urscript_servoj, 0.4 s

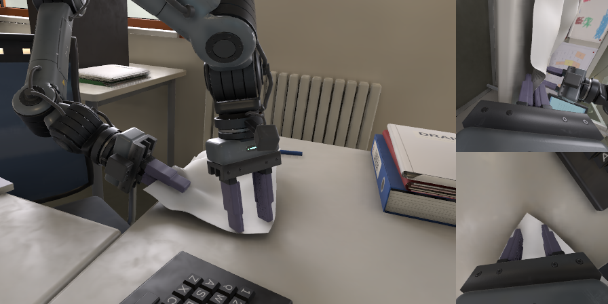R joints 47 4 -69 37 -45 -43 -35, 572 -98 21, 22 -10 -97, -75 -66 -10, 40. L joints 8 -8 -73 41 56 -5 -52, 445 -49 22, 94 -10 -34, 34 -4 94, 6. Torso joints 530. Base. Camera 608 -538 291, -16 92 -36, 98 20 7
servoj([0.8262, 0.0687, -1.2094, 0.6387, -0.7870, -0.7575, -0.6157]) # right
rq_move(147) # right
servoj([0.1474, -0.1401, -1.2698, 0.7115, 0.9782, -0.0939, -0.9156]) # left
rq_move(238) # left
set_torso([0.530])
set_base([0.000, 0.000, 0.0000])

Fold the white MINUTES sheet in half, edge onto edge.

servoj([0.8331, 0.0653, -1.2099, 0.6097, -0.7762, -0.7396, -0.6367]) # right
servoj([0.1464, -0.1401, -1.2693, 0.7135, 0.9793, -0.0963, -0.9165]) # left
rq_move(245) # left
